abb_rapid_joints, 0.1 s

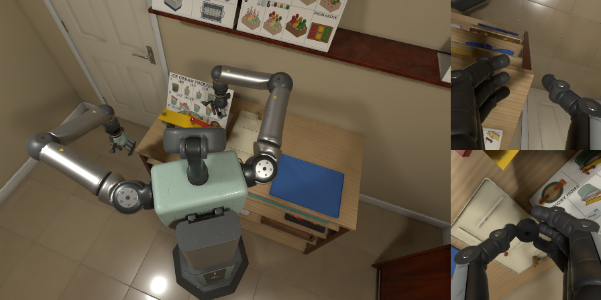R joints 117 31 -119 95 -73 21 137, 570 -197 255, 1 1 -100, 97 25 2, 24, tips 0 -20 145, 23 16 146, 0 22 147, -23 16 146. L joints 117 53 -130 106 -68 10 25, 507 339 172, 1 0 -100, 41 91 0, 40, tips 0 30 145, 23 -28 147, 0 -28 146, -23 -28 147. Torso joints 840. Base. Camera -310 22 1327, 51 -15 -85, -24 -97 3
T_ROB_R: MoveAbsJ [117.3,31.4,-119.2,95.0,-72.8,21.0,136.8], vmax, fine, tool0;
T_ROB_R: g_MoveTo 24.2;
T_ROB_R: Set_thumb [0.0,-19.6,144.6];
T_ROB_R: Set_index [23.0,15.7,145.5];
T_ROB_R: Set_middle [0.0,22.3,147.4];
T_ROB_R: Set_ring [-23.0,16.0,145.7];
T_ROB_L: MoveAbsJ [116.8,52.7,-130.3,106.2,-67.7,9.9,25.4], vmax, fine, tool0;
T_ROB_L: g_MoveTo 39.7;
T_ROB_L: Set_thumb [0.0,29.5,145.0];
T_ROB_L: Set_index [23.0,-27.9,146.5];
T_ROB_L: Set_middle [0.0,-27.8,146.5];
T_ROB_L: Set_ring [-23.0,-27.9,146.5];
Set_torso [840.2];
Set_base [0.0,0.0,0.0];

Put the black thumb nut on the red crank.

T_ROB_R: MoveAbsJ [121.0,24.0,-120.5,90.6,-72.1,27.2,135.7], vmax, fine, tool0;
T_ROB_R: g_MoveTo 9.7;
T_ROB_R: Set_thumb [0.0,-14.6,143.1];
T_ROB_R: Set_index [23.0,16.5,145.6];
T_ROB_R: Set_middle [0.0,14.0,145.2];
T_ROB_R: Set_ring [-23.0,16.2,145.7];
T_ROB_L: MoveAbsJ [116.9,52.7,-130.3,106.2,-67.7,9.9,25.4], vmax, fine, tool0;
T_ROB_L: g_MoveTo 39.9;
T_ROB_L: Set_thumb [0.0,29.9,145.1];
T_ROB_L: Set_index [23.0,-28.5,146.7];
T_ROB_L: Set_middle [0.0,-28.4,146.6];
T_ROB_L: Set_ring [-23.0,-28.5,146.7];
Set_base [0.0,-0.1,0.0];
